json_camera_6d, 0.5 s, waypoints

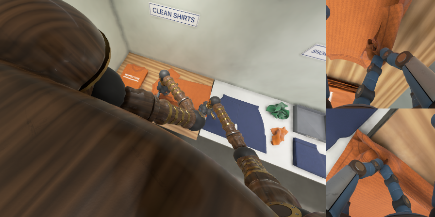R 399 38 1106, 0 33 94, -93 -36 13, 0, tips 0 -6 179, 115 0 177, 0 11 181, -120 0 176. L 9 -149 1064, 0 34 94, 74 63 -23, 0, tips 0 11 182, 115 0 177, 0 -6 182, -115 0 177. Base. Head 38 70. Camera 1937, 0 -33 -94
{"right": {"position": [0.399, 0.038, 1.106], "rotation": [-0.378, 0.874, -0.305, -0.926, -0.356, 0.128], "gripper": 0.000, "thumb": [0.000, -0.006, 0.179], "index": [0.115, 0.000, 0.177], "middle": [0.000, 0.011, 0.181], "ring": [-0.120, 0.000, 0.176]}, "left": {"position": [0.009, -0.149, 1.064], "rotation": [0.670, -0.700, 0.247, 0.742, 0.631, -0.227], "gripper": 0.000, "thumb": [0.000, 0.011, 0.182], "index": [0.115, 0.000, 0.177], "middle": [0.000, -0.006, 0.182], "ring": [-0.115, 0.000, 0.177]}, "base": [0.000, 0.000, 0.000], "head": [0.655, 1.227]}

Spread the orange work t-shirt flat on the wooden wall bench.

{"right": {"position": [0.438, 0.035, 1.107], "rotation": [-0.430, 0.852, -0.300, -0.903, -0.404, 0.146], "gripper": 0.000, "thumb": [0.000, 0.020, 0.161], "index": [0.115, 0.000, 0.177], "middle": [0.000, -0.029, 0.150], "ring": [-0.120, 0.000, 0.176]}, "left": {"position": [0.058, -0.174, 1.072], "rotation": [0.713, -0.662, 0.231, 0.701, 0.671, -0.241], "gripper": 0.000, "thumb": [0.000, -0.020, 0.161], "index": [0.116, 0.000, 0.176], "middle": [0.000, 0.036, 0.152], "ring": [-0.115, 0.000, 0.178]}, "base": [-0.031, -0.007, 0.056], "head": [0.655, 1.227]}
